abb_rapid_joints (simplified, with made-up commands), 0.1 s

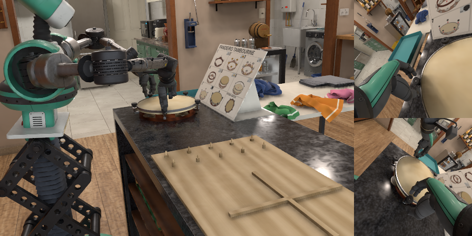R joints 102 45 -101 103 115 -49 -37, 460 -38 72, 2 3 -100, 9 100 3, 35, tips 15 22 124, 23 71 126, 6 72 125, -10 40 66, -21 39 59. L joints 113 58 -112 129 60 -99 123, 431 238 71, 3 2 -100, -61 -79 -3, 35, tips 15 -22 124, 24 -72 126, 6 -72 125, -10 -40 66, -21 -39 59. Torso joints 281. Base. Camera 258 -1365 444, 18 94 -30, 98 -20 -6
T_ROB_R: MoveAbsJ [101.9,44.9,-101.2,103.0,114.7,-49.2,-36.9], v10, fine, tool0;
T_ROB_R: g_MoveTo 34.6;
T_ROB_R: Set_thumb [14.8,22.0,124.0];
T_ROB_R: Set_index [23.4,71.3,125.6];
T_ROB_R: Set_middle [6.0,71.9,125.3];
T_ROB_R: Set_ring [-9.8,40.5,66.2];
T_ROB_R: Set_little [-21.2,39.0,59.4];
T_ROB_L: MoveAbsJ [112.6,57.7,-112.1,129.3,59.8,-99.4,122.9], v10, fine, tool0;
T_ROB_L: g_MoveTo 35.3;
T_ROB_L: Set_thumb [15.1,-21.6,124.3];
T_ROB_L: Set_index [23.9,-72.0,125.7];
T_ROB_L: Set_middle [6.4,-71.8,125.4];
T_ROB_L: Set_ring [-9.7,-40.0,66.0];
T_ROB_L: Set_little [-21.1,-39.0,59.2];
Set_torso [281.0];
Set_base [0.0,0.0,0.0];

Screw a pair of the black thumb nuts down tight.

T_ROB_R: MoveAbsJ [95.9,37.7,-94.1,89.6,125.9,-67.2,-67.2], v600, fine, tool0;
T_ROB_R: g_MoveTo 34.3;
T_ROB_R: Set_thumb [14.8,21.9,124.0];
T_ROB_R: Set_index [23.4,70.9,125.6];
T_ROB_R: Set_ring [-9.8,40.5,66.3];
T_ROB_R: Set_little [-21.0,39.0,59.4];
T_ROB_L: MoveAbsJ [109.6,48.9,-109.2,119.1,72.2,-110.5,143.9], v500, fine, tool0;
T_ROB_L: g_MoveTo 35.1;
T_ROB_L: Set_thumb [15.3,-21.0,124.3];
T_ROB_L: Set_index [23.9,-72.6,125.8];
T_ROB_L: Set_middle [6.4,-71.3,125.6];
T_ROB_L: Set_ring [-9.7,-40.1,66.2];
T_ROB_L: Set_little [-20.9,-39.0,59.3];
Set_base [0.1,-0.1,0.0];
